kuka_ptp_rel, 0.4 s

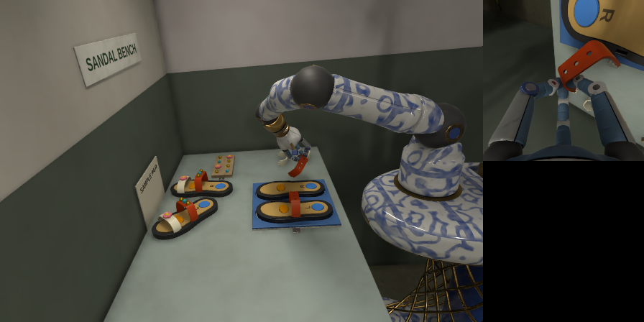R joints -12 65 -64 100 25 57 -31, 347 -323 120, -50 -32 -80, 82 -45 -34, 0, tips 0 -7 145, 9 5 146, -6 3 146. Torso joints 572. Base. Camera 488 747 638, 8 -89 -44, -100 -4 -9

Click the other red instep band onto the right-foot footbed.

PTP_REL {A1 4.60, A2 3.78, A3 7.65, A4 -14.40, A5 -9.08, A6 18.98, A7 -13.30}
GRIP(5.6)
